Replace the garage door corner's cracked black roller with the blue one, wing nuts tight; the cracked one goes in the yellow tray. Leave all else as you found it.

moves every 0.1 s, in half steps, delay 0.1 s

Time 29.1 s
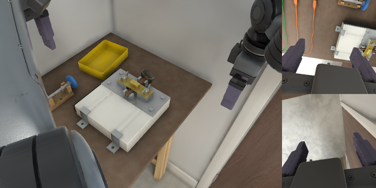C549 R560606343500600500561500579094e627554293 L444576336500600500561500579094e484539256

hold
Re494502484
Re484502460
Re478502446
Re474502445
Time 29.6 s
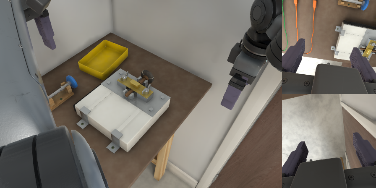C549 R560606343500600500561500579094e625554289 L444575336500600500561500579094e484539256

Re473502449
Re470502452
Re468500453
Re465500456
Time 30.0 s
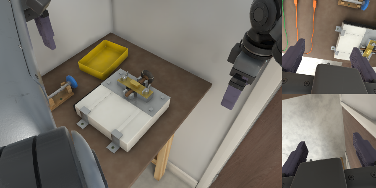C549 R560606343500600500561500579094e619555277 L444576336500600500561500579094e484539256

Re464500460
R498500501500500500460e462500466
R483500508500510500460e474506495 L495500488502496501500
R463502514500524500460e489516532 L486500469501492502500
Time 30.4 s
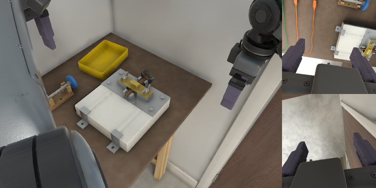C549 R560606343500600499562500578094e611555269 L444575336500600500561500579094e484539256

R440502522500538500460e485526558 L479500450503488505500
R420504531500550500466 L474500438504486507500
R408504536500556500500 L470502431504484507500
R408504536500556500500 L470500431504484507500
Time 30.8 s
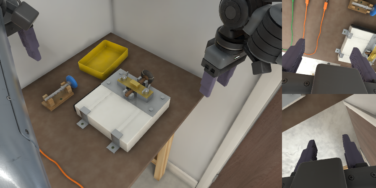C549 R545607349501600500583500555049e607560280 L439575324495600503553500585094e483546248

R408504536501556502500 L474500440503486505500
R409504534499558502500 L479500450503488505500
R408504536500558500500 L488500469501492502500
R408504536502558501500 L495500488
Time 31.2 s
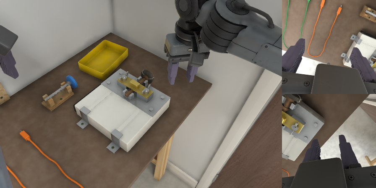C549 R525608356500600499599500514041e596564299 L434575312491599505544500590094e483552237

R408506536501556502500
R409508534499556502500
R407508534500558500500
R408508536500558500500
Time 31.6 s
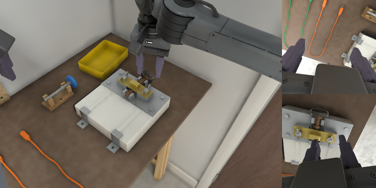C549 R504609364500600500596500471041e579563312 L434575311491599505544500590094e483553236

R423510530501550502500
R442514521501538502500
R468512511500522500500
R486504504500508500500
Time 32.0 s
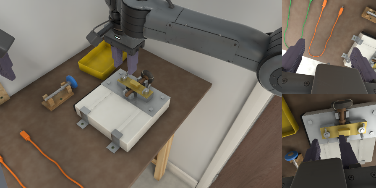C549 R489612370500600500580500440041e562559319 L434575311491599505544500590094e483552236

hold
hold
R504522501
R506542502
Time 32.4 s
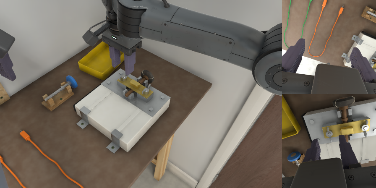C549 R488613371500600500579500439041e560558319 L434575311491599505544500590094e483552236

R503538497
R501520498
R499508502
hold
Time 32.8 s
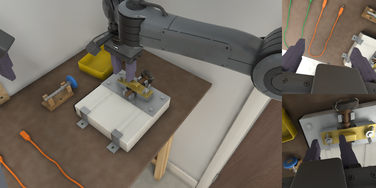C549 R489619370500600500579500439041e558558317 L434575311491599505544500590094e483552236

hold
hold
R500498500500500500460
hold
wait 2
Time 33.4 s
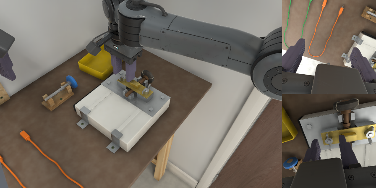C549 R489619370500600500579500439041e558558317 L434575311491599505544500590094e483552236

hold
hold
hold
hold
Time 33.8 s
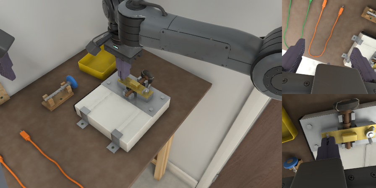C549 R489619371500600500579500439003e558558317 L434575311491599505544500590094e483552236

R502500501500476500500
R500500500500432500500
R500500500500402500500
R500500500500392500500
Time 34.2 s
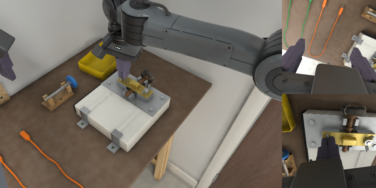C549 R489619371500600500595500469003e559559317 L434575311491599505544500590094e483552236

R502502499500416500500
R502502499500462500500
hold
R500502500501500498500
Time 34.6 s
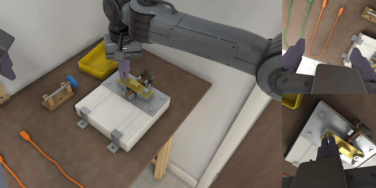C549 R489619371499600500599501516003e561559317 L434575311491599505544500590094e483552236

hold
hold
R501502498502500501537
hold
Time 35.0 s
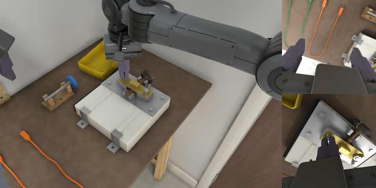C549 R489619371500600500599500516003e561559317 L434575311491599505544500590094e483552236

R501502498500500500500
hold
R500500500
hold
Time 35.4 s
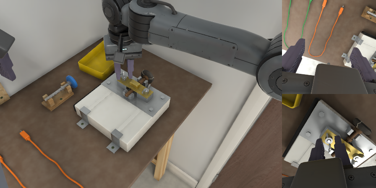C549 R489620370500600500599500517031e561559317 L434575311491599505544500590094e483552236

hold
hold
R497500510
R490500528500502500500
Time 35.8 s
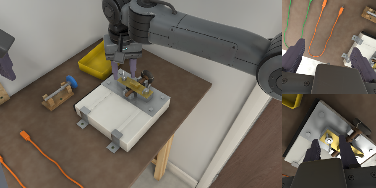C549 R489620371500600500599500517040e561559317 L434575311491599505544500590094e483552236

R475498536500504500500
R460498530500504500500
R454498509
R456500487500502500500
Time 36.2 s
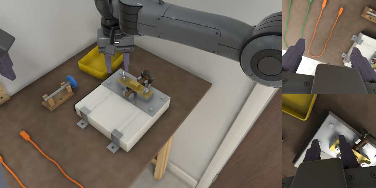C549 R482620377500600500599500514041e555556322 L434575311491599505544500590094e483552236

R468500460501504502500
R489500428501504502500 L498500499
R516502423500504500500
R536502448498504499500
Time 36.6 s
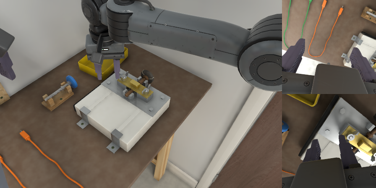C549 R478619367500600501599500512040e553555319 L434575311491599505544500590094e483552236

R547500489
R548502514500504500500
R534502539
R514502568498504499500
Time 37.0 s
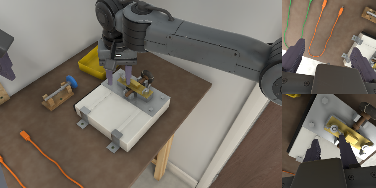C549 R487620365499600501600500509040e562560315 L434575311491599505544500590094e483552236

R487498575500504500500
R467496555501504498500
R455498518500504500500
R451498490502504501500
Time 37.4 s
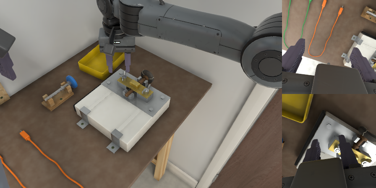C549 R483620377500600500600500506041e555556321 L434575311491599505544500590094e483552236

R464498458502504501500
R485498421
R521502421500504500500
R556504456
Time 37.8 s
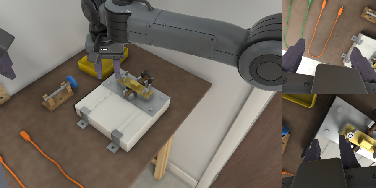C549 R478619366500600501600500504040e552555319 L434575311491599505544500590094e483552236

R563502518498504499500
R538502571498506499500
R499498583
R472496563500504500500
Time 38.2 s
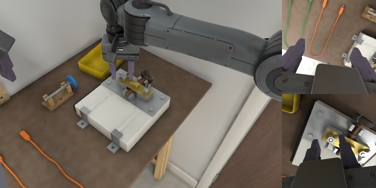C549 R487620372500600500600500500040e560559317 L434576311491600505544500590094e483552236

R458498523500504500500
R452498494502504501500
R461498462502504501500
R479500423
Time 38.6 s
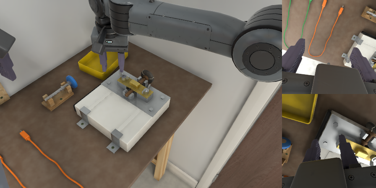C549 R479619376500600500600500497040e551553323 L434575311491599505544500590094e483552236

R515502419500504500500
R554502451
R565502514500504500500
R543502567498504499500
